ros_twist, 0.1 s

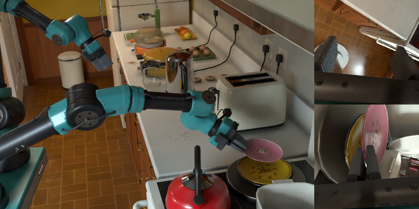R 925 -132 96, 81 -27 -52, 48 -20 85, 5. L 442 274 254, 54 -14 -83, 39 -83 39, 94. Camera 660 -1279 819, -1 90 -44, 100 -1 -5

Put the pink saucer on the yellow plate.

right_twist: {linear: {x: 0.009, y: -0.126, z: -0.044}, angular: {x: 0.03, y: -0.05, z: -0.09}}
right_gripper: {position: 0.000}
left_twist: {linear: {x: 0.000, y: -0.001, z: 0.000}, angular: {x: 0.00, y: 0.00, z: 0.00}}
left_gripper: {position: 0.094}
